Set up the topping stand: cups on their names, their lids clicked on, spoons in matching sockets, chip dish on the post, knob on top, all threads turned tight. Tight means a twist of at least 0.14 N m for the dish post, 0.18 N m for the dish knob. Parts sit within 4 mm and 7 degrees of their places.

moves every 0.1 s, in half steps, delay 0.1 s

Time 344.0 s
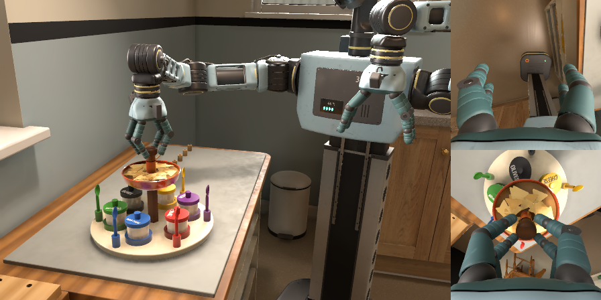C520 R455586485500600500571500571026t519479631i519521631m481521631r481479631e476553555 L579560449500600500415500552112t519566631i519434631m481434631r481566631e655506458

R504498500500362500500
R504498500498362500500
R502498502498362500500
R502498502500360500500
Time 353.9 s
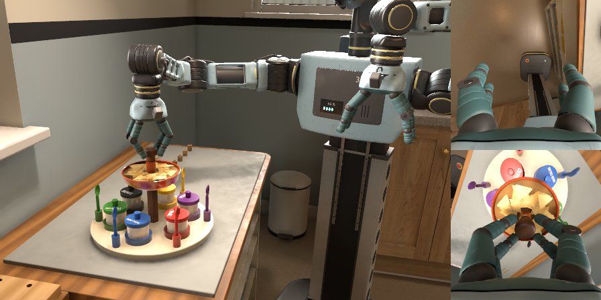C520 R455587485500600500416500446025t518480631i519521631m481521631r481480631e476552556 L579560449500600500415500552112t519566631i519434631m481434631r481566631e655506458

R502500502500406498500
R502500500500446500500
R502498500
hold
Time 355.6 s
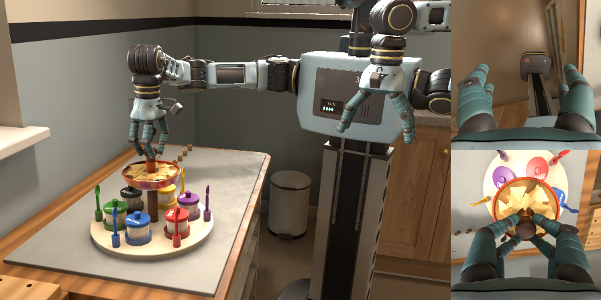C520 R455587485500600500458500409018t519483631i519517631m481512631r481489631e476551556 L579560449500600500415500552112t519566631i519434631m481434631r481566631e655506458

R502498500500632500500i500499500m500501500r500505500
R504498500500636500500t500504499i500496499m500496499r500503499
R504500498500638500500t500510496i500487495m500489494r500510495
R502500498500640500500t500515494i500479491m500480490r500517490
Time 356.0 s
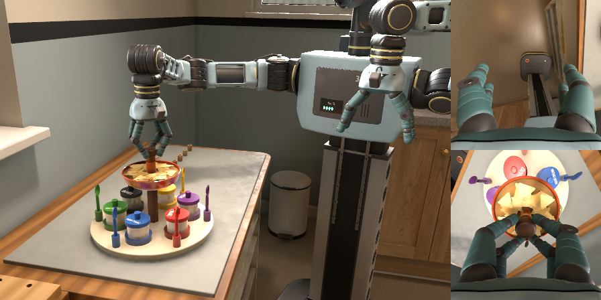C520 R455587485500600500410500457019t519482632i519517631m481511631r481493631e476551556 L579560449500600500415500552112t519566631i519434631m481434631r481566631e655506458

R502500498500640502500t500516493i500477490m500479489r500519489
R502498498500640502500m500482491r500519489
R500498498500640502500i500480490m500482490
R500498498500640500500
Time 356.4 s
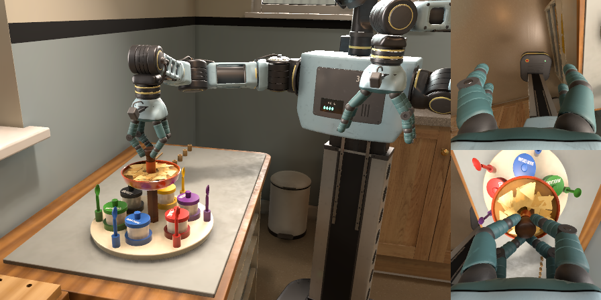C520 R455587485500600500406500533012t519486630i519514630m481506630r481494630e476552556 L579560449500600500415500552112t519566631i519434631m481434631r481566631e655506458

R500498498498640502500t499513495
R498498498500640502500
R498498500500640502500
R498498500500640500500
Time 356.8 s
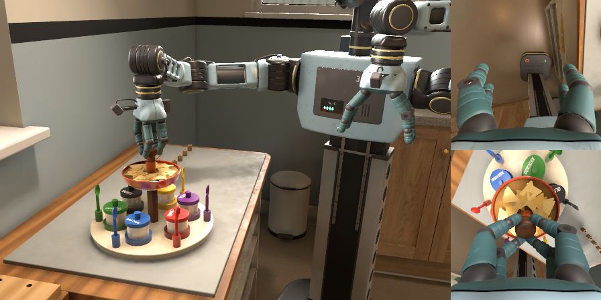C520 R456587485500600500456500590011t519487630i519514630m481506630r481494630e476552556 L579560449500600500415500552112t519566631i519434631m481434631r481566631e655506458

R498498502500640500500
R496498502500640502500
R496498502500640502500
R498498504500640502500
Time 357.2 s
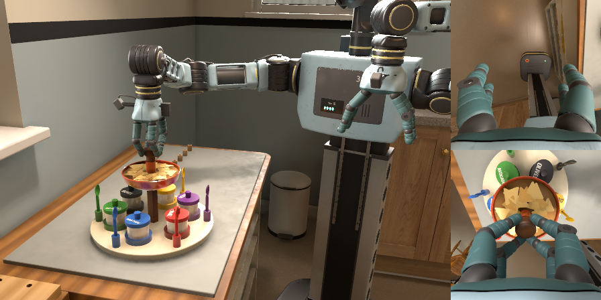C520 R456587485500600500533500595011t519487630i519514630m481506630r481494630e476553555 L579560449500600500415500552112t519566631i519434631m481434631r481566631e655506458

R498498504500640500500t499512495i500480490m500481489e500498498
R498498504500640500500
R497498506500640500500
R497498506500640500500
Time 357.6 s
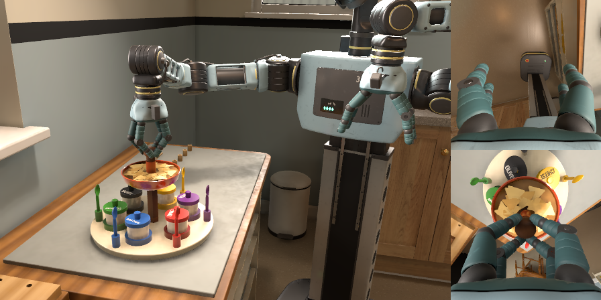C520 R456587484500600500590500544011t519487630i519514630m481506630r481494630e476553555 L579561448500600500415500552112t519566631i519434631m481434631r481566631e655506458

R499498506500640500500
R499498506500642500500
R501498506500640500500
R501498506500640500500
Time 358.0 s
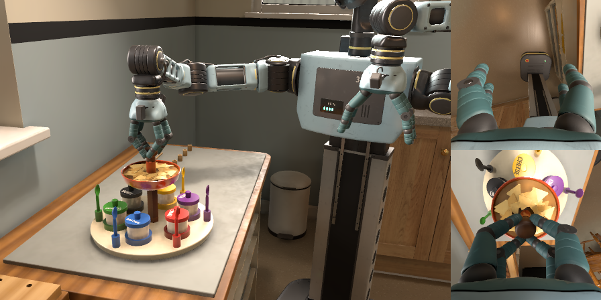C520 R455587484500600500595500467011t519487630i519514630m481506630r481494630e476554555 L579561448500600500415500552112t519566631i519434631m481434631r481566631e655506458

R501498506502640500500
R501498506500640500500i501480490m501480488r501519489
R504498504500634500500
R504498504500596500500
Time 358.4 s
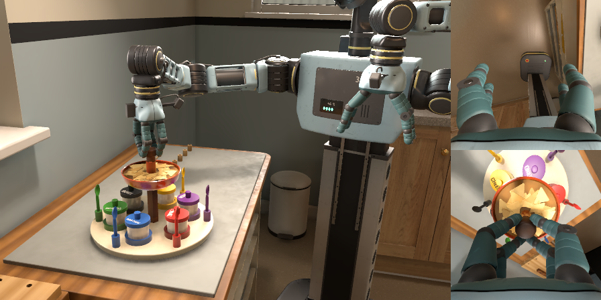C520 R455587484500600500544500410011t519487630i519514630m481506630r481494630e476555555 L579561449500600500415500552112t519566631i519434631m481434631r481566631e655506458

R504498504500554500500
Rt499511496i501480491m501480488r501519490
Ri501480491m501480488r501519490
Ri501480491m501480488r501519490
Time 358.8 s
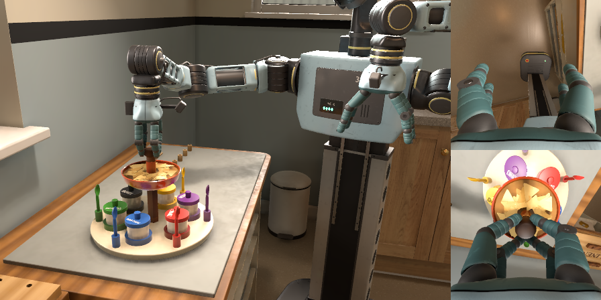C520 R455587485500600500503500400011t520487630i519514630m481506629r481494630e476555555 L579560449500600500415500552112t519566631i519434631m481434631r481566631e655506458

Ri501480491m501480488r501519490
Rt499506498i501489496m501489494r501510495
R504498502500496500500t500499500i500499500m500499500r500500499
Rt500498500i500502500m500502500r500498500
Rt500496500i500504500m500504500r500496500
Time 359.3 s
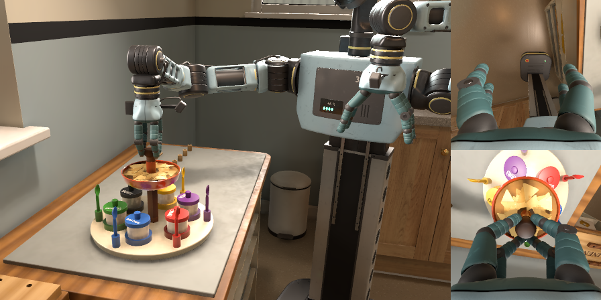C520 R455587485500600500503500400014t520486630i519515631m481507630r481494630e476555555 L579560449500600500415500552112t519566631i519434631m481434631r481566631e655506458

R504500502500474500500t499493500i500507499m500512500r500487500
R504500502500434500500t499492501i500507500m500515501r500484501
R506498501500396500500t499495501i500507500m500516501r500484500
R504498500500372500500t500500501i500501501m500510501r500494501
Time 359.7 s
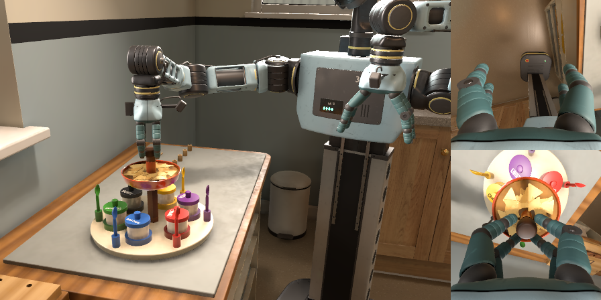C520 R455587485500600500523500403027t519478631i519522631m481517630r481482631e476555555 L579560449500600500415500552112t519566631i519434631m481434631r481566631e655506458

R502498500500364500500t500502500i500498500m500502500
R502500502500362500500i500497500m500498500r500502500
R502498502500362500500r500502500
R502498502500362500500
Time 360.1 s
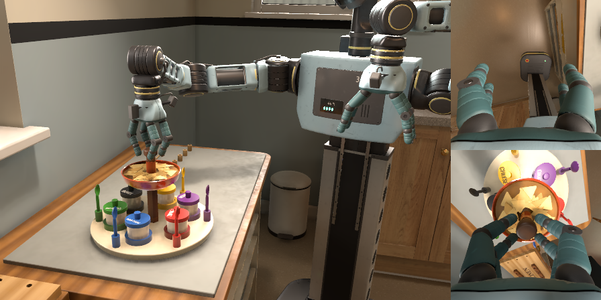C520 R455587485500600500583500445026t519479631i519521631m481522631r481478631e476555555 L579560449500600500415500552112t519566631i519434631m481434631r481566631e655506458

R502498502500362500500
R502498500500360502500
R504498500500360502500
R504498500500360500500
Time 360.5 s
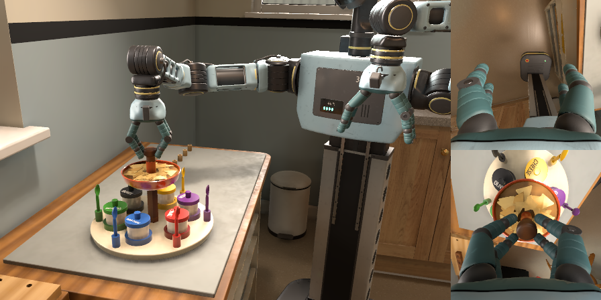C520 R455587485500600500598500519025t519480631i519521631m481521631r481479631e476554555 L579560449500600500415500552112t519566631i519434631m481434631r481566631e655506458

R504498502500362500500
R502498502500362500500
R502498502500362500500
R502498502500362500500
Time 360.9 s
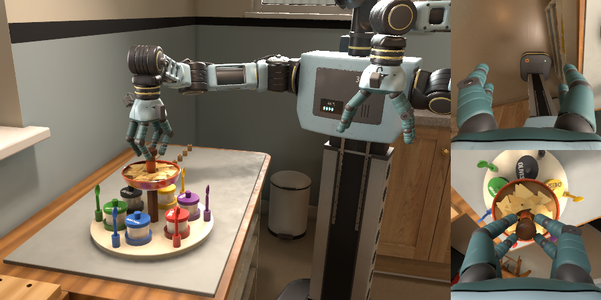C520 R455587485500600500556500583025t519480631i519521631m481521631r481479631e476553555 L579560449500600500415500552112t519566631i519434631m481434631r481566631e655506458

R502498502500360500500
R502498500498360500500
R502498500498360500500
R504498500500362500500
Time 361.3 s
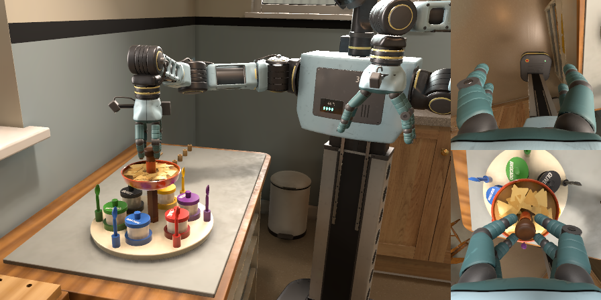C520 R455587485500600500481500598025t519480631i519521631m481521631r481479631e476553556 L579560449500600500415500552112t519566631i519434631m481434631r481566631e655506458

R504498502500362500500
R504498502500362500500
R502498502500360500500
R502498500500360500500
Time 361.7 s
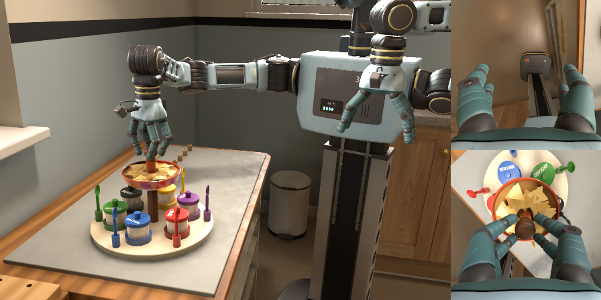C520 R455587485500600500418500557025t519480631i519521631m481521631r481479631e476552556 L579560449500600500415500552112t519566631i519434631m481434631r481566631e655506458

R502500500500360500500
R502500500500362500500
R502498502500362500500
R502498502500362500500
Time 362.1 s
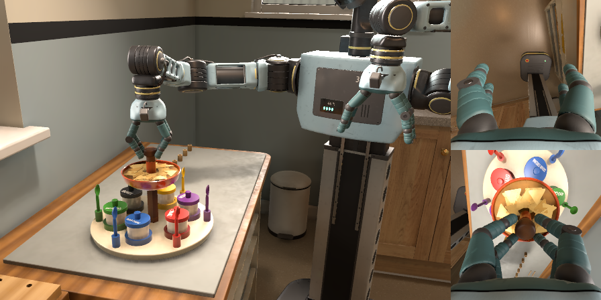C520 R455587485500600500402500482025t519480631i519521631m481521631r481479631e476552556 L579560449500600500415500552112t519566631i519434631m481434631r481566631e655506458

R502498502500362500500
R502498500500360500500
R502498500500384500500
R504498502500426500500
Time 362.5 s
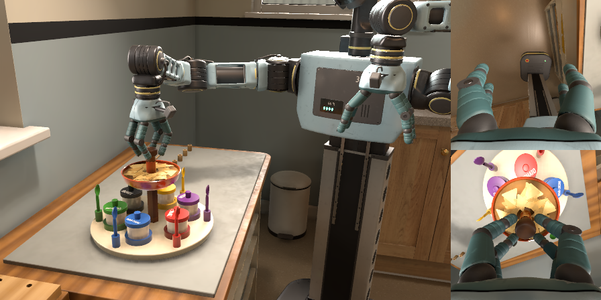C520 R455587485500600500443500418025t519480631i519521631m481521631r481479631e476552556 L579560449500600500415500552112t519566631i519434631m481434631r481566631e655506458

hold
hold
hold
hold
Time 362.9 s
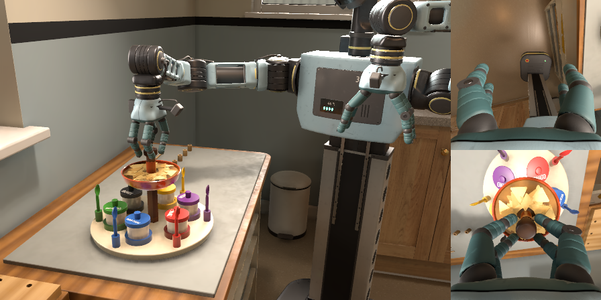C520 R455587485500600500463500407025t519480631i519521631m481521631r481479631e476551556 L579560449500600500415500552112t519566631i519434631m481434631r481566631e655506458

R502500500500498500500t500505500i500495500m500496500r500505500
R502498500500496500500
Rt500505500r500505500
Rt500505500i500495500m500496500r500505500
Rt500505500i500495500m500496501r500505500
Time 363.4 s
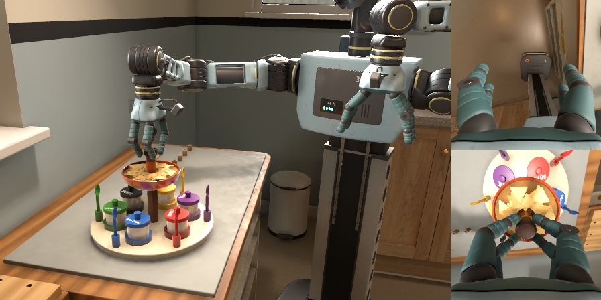C520 R455587485500600500464500407017t519484631i519517631m481518631r481483631e476551556 L579560449500600500415500552112t519566631i519434631m481434631r481566631e655506458

Rt500499500i500499500r500505500
Ri500501500m500496501r500505500
R502500502500508500500m500495500r500500499
R502500502500546500500t500505499i500494498m500495498r500506498
